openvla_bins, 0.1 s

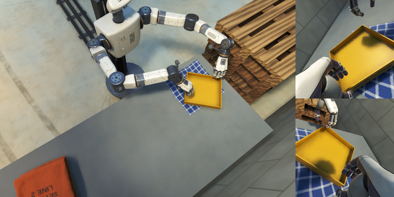R 246 -62 1216, -2 40 91, 98 18 -6, 39, tips 15 20 124, 21 74 125, 4 74 125, -12 75 122, -28 77 110. L 490 -189 1317, -2 40 92, 17 -90 40, 40, tips 15 -20 125, 21 -74 126, 4 -74 125, -12 -75 122, -28 -77 109. Base. Camera 2006, 2 -40 -91

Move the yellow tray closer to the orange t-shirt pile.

133 129 135 129 127 127 106 128 128 128 128 128 128 128 128 128 128 128 128 128 128 128 128 129 129 128 128 128 106 128 128 128 128 128 128 128 128 128 128 128 128 128 128 128 128 128 128
